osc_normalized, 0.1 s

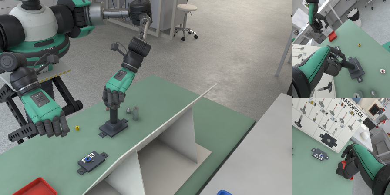R 532 -238 150, 3 7 -100, 100 0 3, 9, tips 17 30 107, 18 65 108, 7 43 74, -10 40 66, -22 39 60. L 507 10 113, 0 -1 -100, -2 100 -1, 0, tips 3 -43 119, 30 -61 125, 2 -50 119, -10 -43 56, -22 -42 51. Base. Camera 1065 -527 656, -51 66 -55, 76 64 6

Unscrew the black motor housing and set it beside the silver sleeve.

[0.000, 0.000, 0.000, 0.000, 0.000, 0.000, 0.81, 0.000, 0.000, 0.000, 0.000, 0.000, 0.000, 0.000, 0.000, 0.000, 0.000, 0.000, 0.000, 0.000, 0.000, 0.000, 0.000, 0.000, 0.000, -0.001, 0.003, 0.004, 1.00, 0.000, 0.000, 0.000, 0.000, 0.000, 0.000, 0.000, 0.000, 0.000, 0.000, 0.000, 0.000, 0.000, 0.000, 0.000, 0.000, 0.002, 0.001]
